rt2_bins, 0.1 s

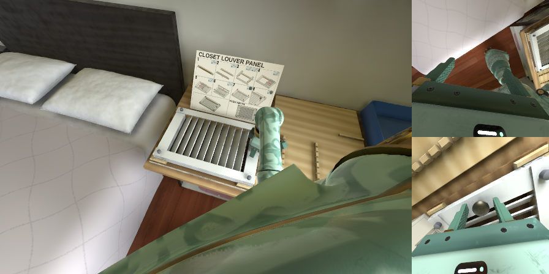R 322 -404 855, -1 -1 -100, -49 87 0, 56. L 392 413 1369, 0 0 -100, 0 -100 0, 110. Base. Head -28 56. Camera 88 -33 1517, 49 -26 -83, -47 -88 0

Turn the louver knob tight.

0 128 128 131 128 128 128 124 128 128 128 128 128 128 0 128 128 128 128 128
